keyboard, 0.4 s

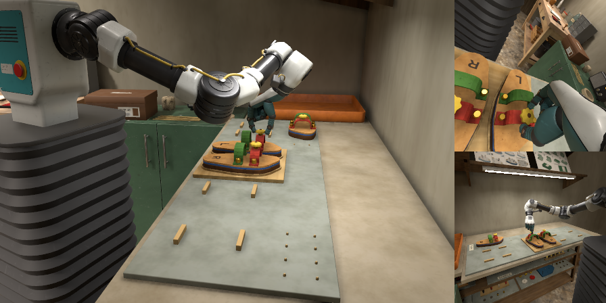R 102 324 1137, 0 100 0, -84 0 54, 19, tips 15 24 124, 15 70 126, 6 45 63, -10 43 56, -22 42 51. Base. Camera 429, 0 33 94, 100 1 0

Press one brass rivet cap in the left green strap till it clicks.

> r25 z5 index 0 2 0 middle 0 -2 7 ring 0 -2 6 little -1 0 3
